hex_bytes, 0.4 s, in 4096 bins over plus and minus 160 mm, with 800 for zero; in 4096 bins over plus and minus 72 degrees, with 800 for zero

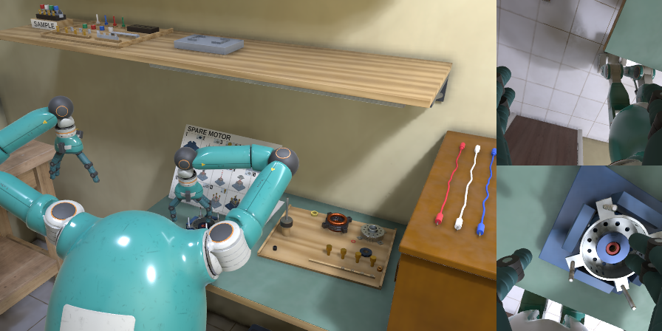R -192 867 1289, 0 99 11, 100 -1 4, 95, tips 0 -57 146, 12 56 146, -12 55 147. L -565 720 1312, 0 100 0, 98 0 -22, 126, tips 0 75 145, 12 -74 147, -12 -74 147. Camera 1815, 0 46 89, 100 0 0

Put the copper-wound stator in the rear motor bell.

8118277657FE80080E3DF800800800800800800800800800800800800800800800000800800800800800800800800800
